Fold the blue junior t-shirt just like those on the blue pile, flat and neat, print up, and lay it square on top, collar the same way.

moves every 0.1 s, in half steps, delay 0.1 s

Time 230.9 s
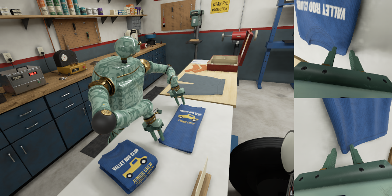C527 R506655417531593483582465456039e450581369 L558655515531594484418535545038e538603598

R489494506503500505503 L489494506503500505504
R491494504503500505500 L491494504503500505500
R495494503503500505500 L492492502503500505500
R496488503504500507500 L496486501506500507500
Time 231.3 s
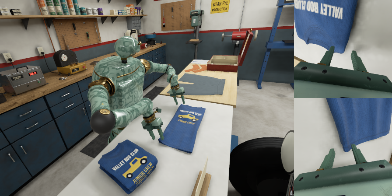C527 R505653418528595486584469455050e449580369 L556654516527595485416531545050e539602598

R498480502504500509500 L498482500506500509500
R498472500504500511500e509478504 L500474500504500511500
R498468500507500513500 L498466500504500511500
R500466502506500511500 L498464500506500511500
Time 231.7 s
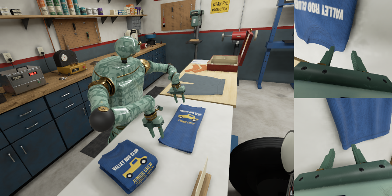C527 R505649418521597489585476454050e449576369 L556650516521597489415524546050e541600596

R500468500506500509500 L500468500506500511500
R498476500504500507500 L500476500504500507500
R498484502503500505500 L498486500503500505500
R498492502501500504500 L498492500
